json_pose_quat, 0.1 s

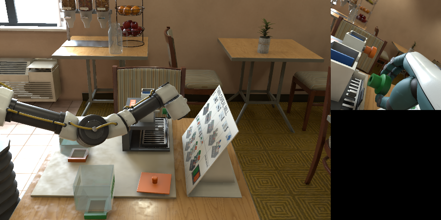R 630 -530 929, 46 32 -83, 82 21 53, 32, tips 15 24 124, 24 74 125, 6 67 124, -10 43 56, -22 42 51. Base. Camera -535 -1000 1516, 84 35 -42, 40 -92 2
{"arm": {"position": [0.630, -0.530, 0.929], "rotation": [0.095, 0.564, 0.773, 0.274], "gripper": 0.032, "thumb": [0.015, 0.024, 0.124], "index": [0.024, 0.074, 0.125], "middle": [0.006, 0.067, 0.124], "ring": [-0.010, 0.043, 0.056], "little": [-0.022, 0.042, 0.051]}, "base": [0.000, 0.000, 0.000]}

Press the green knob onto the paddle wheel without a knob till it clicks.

{"arm": {"position": [0.629, -0.528, 0.928], "rotation": [0.104, 0.562, 0.775, 0.269], "gripper": 0.017, "thumb": [0.016, 0.034, 0.122], "index": [0.022, 0.061, 0.122], "middle": [0.007, 0.069, 0.125], "little": [-0.021, 0.041, 0.051]}}
